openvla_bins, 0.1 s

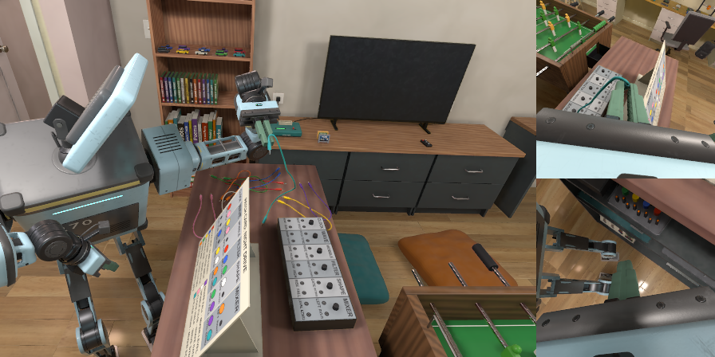R -423 239 894, 27 50 82, 77 40 -49, 0. L -1 -101 883, 27 85 -45, -94 13 -31, 7. Base. Camera 781, 7 -83 -55

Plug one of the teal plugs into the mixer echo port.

128 128 128 128 128 128 1 134 140 122 131 132 133 0 128 128 128
